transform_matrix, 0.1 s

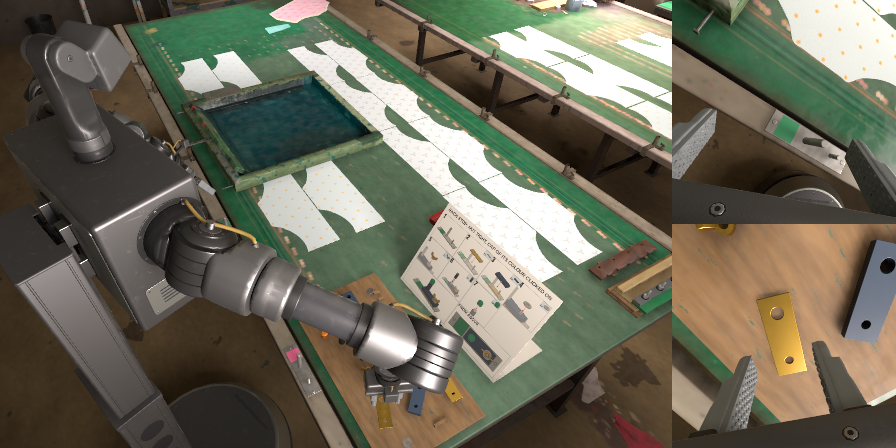R 323 -477 831, 0 0 -100, 75 -66 0, 48. L 429 427 939, 50 -18 -85, 0 -98 20, 110. Base. Camera -140 -758 1960, 51 50 -70, 69 -72 -1
right matrix: 0.657 0.754 0.001 0.323 0.754 -0.657 0.003 -0.477 0.002 -0.001 -1.000 0.831; gripper: 0.048
left matrix: 0.865 0.003 0.501 0.429 0.105 -0.979 -0.176 0.427 0.490 0.205 -0.847 0.939; gripper: 0.110
base: 0.000 0.000 0.000

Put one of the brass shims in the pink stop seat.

right matrix: 0.650 0.760 0.001 0.323 0.760 -0.650 0.003 -0.477 0.002 -0.001 -1.000 0.812
